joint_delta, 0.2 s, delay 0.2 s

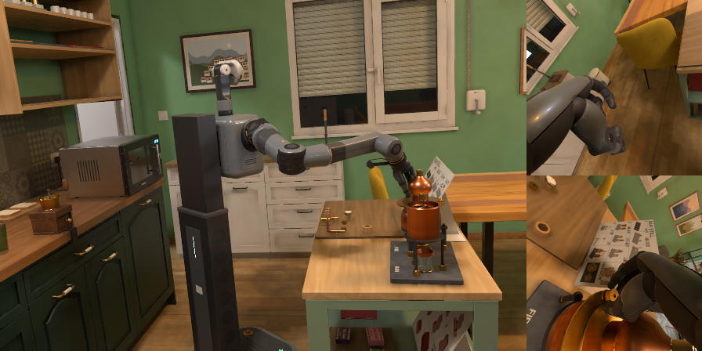R joints -45 67 45 105 91 -55 -48, 375 -646 1004, 13 -28 -95, 91 42 0, 21, tips 17 28 124, 25 65 124, 6 64 125, -13 40 66. L joints 10 37 10 126 39 -97 13, 520 351 1057, 0 0 -100, -100 9 0, 17, tips 17 -23 108, 26 -69 109, 6 -44 75, -13 -40 67. Torso joints 700. Base. Camera -1166 -1654 1464, 63 75 -20, 75 -65 -8

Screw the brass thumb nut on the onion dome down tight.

R501500499499501501499482t503527490i499486496m500486494r500500497 L500500500500500500500500t500501500i500500500m500500500r500500499 B500500500
